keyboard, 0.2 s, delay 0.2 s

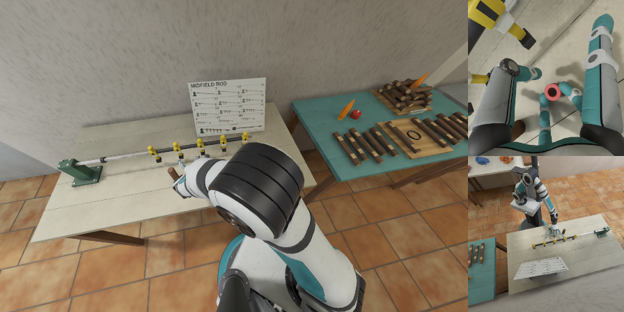R -172 705 389, -1 72 70, 1 70 -72, 41, tips 0 -24 143, 97 -31 142, 20 22 144, -21 23 145, -102 -33 138. Base. Camera 1563, 0 84 55, 100 0 0

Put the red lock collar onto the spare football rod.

> d19 r44 w2 i2 e1 j3 x15 little 4 1 2
